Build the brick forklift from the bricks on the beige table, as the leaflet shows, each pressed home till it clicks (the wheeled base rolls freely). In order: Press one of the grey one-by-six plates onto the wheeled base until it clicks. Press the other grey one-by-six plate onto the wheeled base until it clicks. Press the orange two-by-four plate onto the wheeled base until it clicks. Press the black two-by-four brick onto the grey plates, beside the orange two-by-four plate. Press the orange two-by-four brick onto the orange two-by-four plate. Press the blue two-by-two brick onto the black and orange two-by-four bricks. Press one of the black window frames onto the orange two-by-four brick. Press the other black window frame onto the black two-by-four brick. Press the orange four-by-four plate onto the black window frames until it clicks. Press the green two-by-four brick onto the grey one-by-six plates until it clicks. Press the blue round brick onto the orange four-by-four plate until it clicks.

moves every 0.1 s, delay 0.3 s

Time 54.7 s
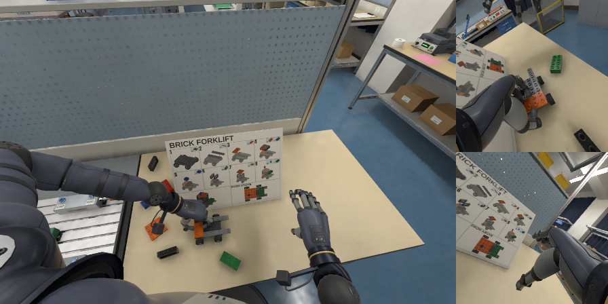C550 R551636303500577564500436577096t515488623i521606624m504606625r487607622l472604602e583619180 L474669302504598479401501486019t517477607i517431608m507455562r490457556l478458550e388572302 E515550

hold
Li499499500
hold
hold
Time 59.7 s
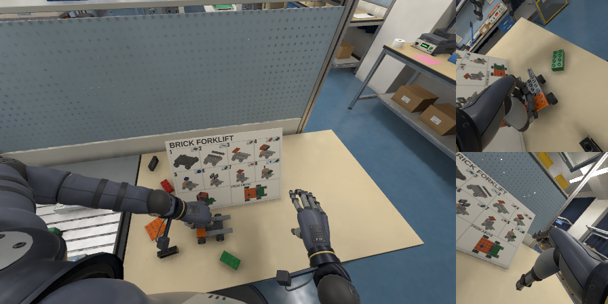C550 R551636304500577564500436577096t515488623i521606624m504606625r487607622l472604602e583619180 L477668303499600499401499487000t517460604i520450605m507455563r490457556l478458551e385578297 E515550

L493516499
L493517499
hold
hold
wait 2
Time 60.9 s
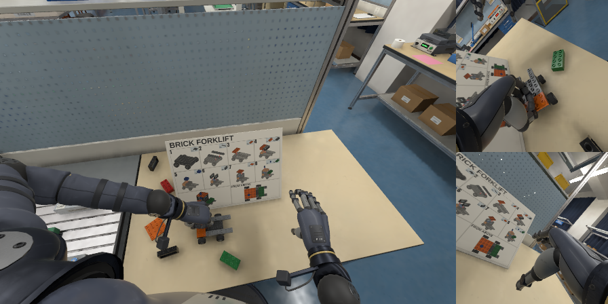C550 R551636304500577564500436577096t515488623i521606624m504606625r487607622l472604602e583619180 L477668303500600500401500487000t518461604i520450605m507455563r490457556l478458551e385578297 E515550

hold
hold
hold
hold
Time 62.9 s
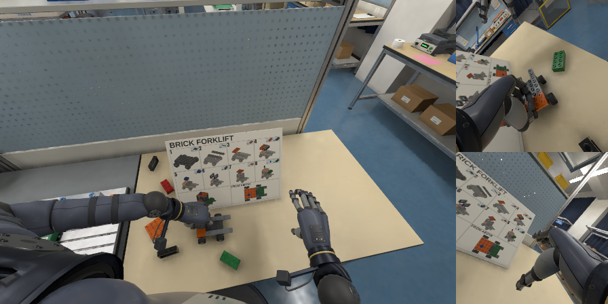C550 R551636304500576564500436576096t515488623i521606624m504606625r487607622l472604602e583619181 L477668304504600500401504487000t518460604i520450605m507455563r490457556l478458551e381594276 E515550

Le511526470
L494520500e514526468
Le518527467
Le521527466
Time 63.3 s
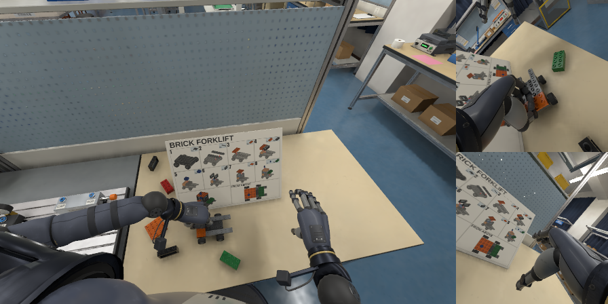C550 R551635304500577564500436577096t515488623i521606624m504606625r487607622l472604602e583619181 L477668304504600500401504486000t518460604i520450605m507455563r490457556l478458551e384602265 E515550

Le524527465
Le528527465
L494517500e528523469
L494509500e517512482
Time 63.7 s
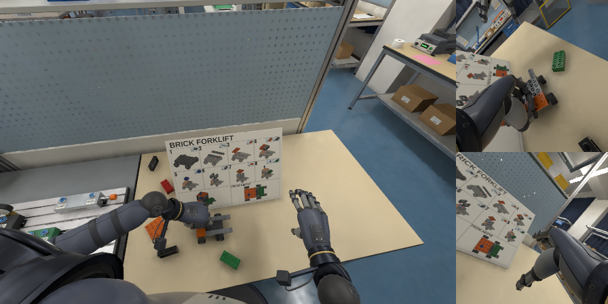C550 R551636304500576564500436576096t515488623i521606624m504606625r487607622l472604602e583619181 L477669304504600500401504486000t518460604i520450604m507455563r490457556l478458551e391613252 E515550

L493499501500500503500e503502494
L487489503
L477481505502500499500
L463485506504500496500t503483490i503514490
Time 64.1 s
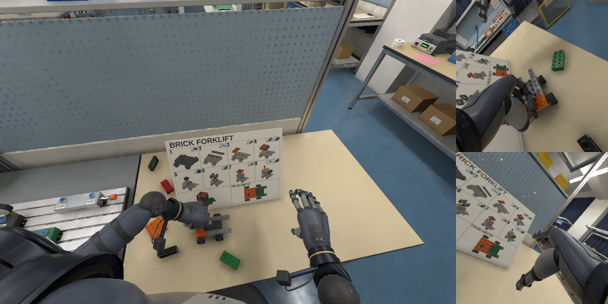C550 R551636304500577564500436577096t515488623i521606624m504606625r487607622l472604602e583619180 L475668303503600500401503487000t518460605i520450606m507455563r490457556l478458551e397618244 E515550

L463494505505500495500e477475485
L481499503
L496501502
hold
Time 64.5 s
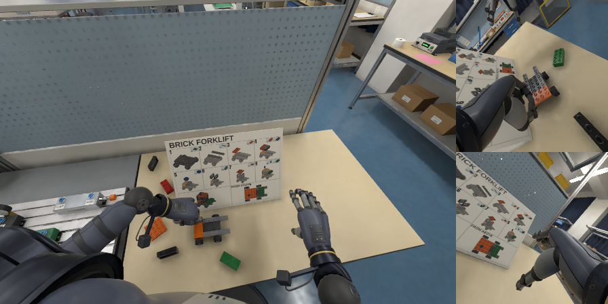C550 R551635304500577564500436577096t515488623i521606624m504606625r487607622l472604602e583619180 L464662305506600504401506486000t517460606i520450607m507455563r490457556l478458551e388608240 E515550

Lt502486492i502512492m500499498r499499498l500499499
Lt502492495i502507495m500499497l500499498
Lt501497497i501502498r500499498
R500500500 L500500500t501500498i501500499m500501500r500500501l501501500
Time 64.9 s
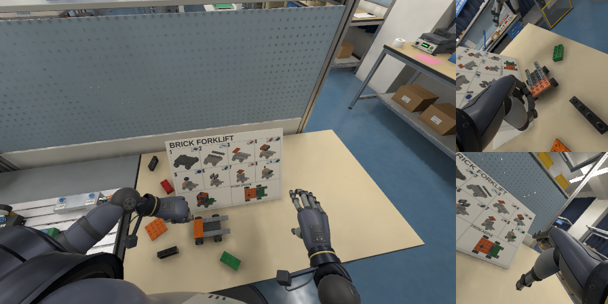C550 R551635303500577564500436577096t515488623i521606624m504606625r487607622l472604602e583619180 L461662306507600505401508486000t517459606i520450607m507455563r490457556l478458551e387608239 E515550

L497495503500500499500t500500499m500501504r500501503l501502503
L491488507i500500499m500502505r500502504l501502504
L483479510499498497500m500501505r500502503
L476472513499497494500i500501500r500501502l501501502
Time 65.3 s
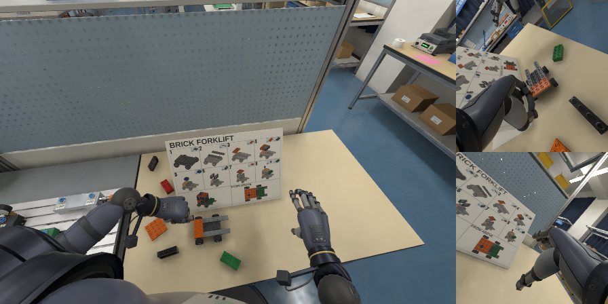C550 R551635303500577564500436577096t515488623i521606624m504606625r487607622l472604602e583619180 L461661306508600505401508486000t517461605i520449607m507455562r490457556l478458550e387607240 E515550

L470468515500495492500i500501500m500500502r500500502e489485493
L465467516499493491500l501500501e493489488
L462468517500491490500t501498499r500500501l500500501
L460471521501489489500
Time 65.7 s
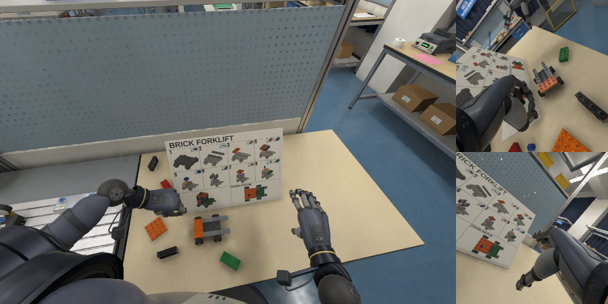C550 R552635303500577564500436577096t515488623i521606624m504606625r487607622l472604602e583619180 L451649312515599505403516482000t517461605i520449607m507456567r490458559l479460554e382601239 E515550

L462478526502487488500
L467486532503487487500
L473494539505488487500
L480499545506488488500t500498500
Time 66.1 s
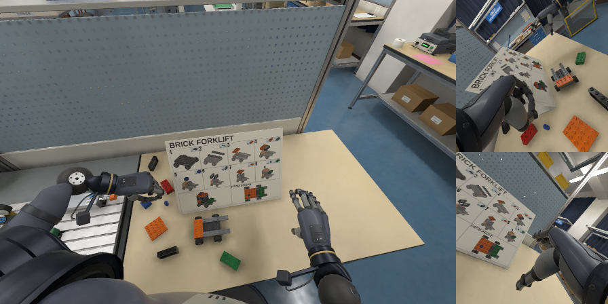C550 R551635304500577564500436577096t515488623i521606624m504606625r487607622l472604602e583619180 L435636321530595510411532467000t518460605i520449607m507456567r490458560l478460555e382600235 E515550

L486504549506490489500i500502500
L491507551507492490500i500502499
L496508552506494492500i500502499
L499510551505495494500
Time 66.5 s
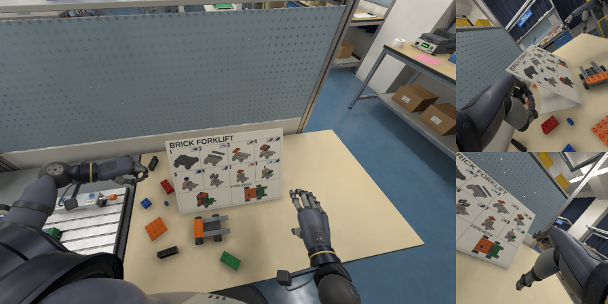C550 R551635303500577564500436577096t515488623i521606624m504606625r487607622l472604602e583619180 L427634338544587522424549457000t517460606i520448607m507456567r490458560l478460555e387608244 E515550

R500500500 L501509547505497495500
L502508541504498497500e513503538
L502507532
L501505524501499500500
